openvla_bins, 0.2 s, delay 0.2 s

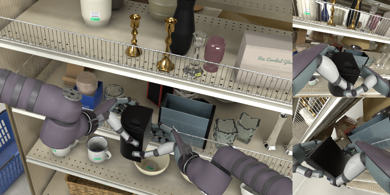R -13 130 1002, -93 0 36, 28 -62 73, 86, tips 15 -7 140, 21 94 141, 4 94 140, -13 94 136, -27 92 121. L -30 80 967, 72 44 53, -3 79 -61, 93, tips 15 15 139, 21 -95 141, 4 -92 141, -13 -89 136, -28 -94 121. Camera 1677, 6 -75 -66

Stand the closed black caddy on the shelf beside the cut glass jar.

128 128 128 128 128 128 194 127 106 127 128 142 128 128 136 129 128 133 128 128 130 128 128 128 128 128 128 128 168 128 128 128 128 128 128 128 128 128 128 130 128 128 128 128
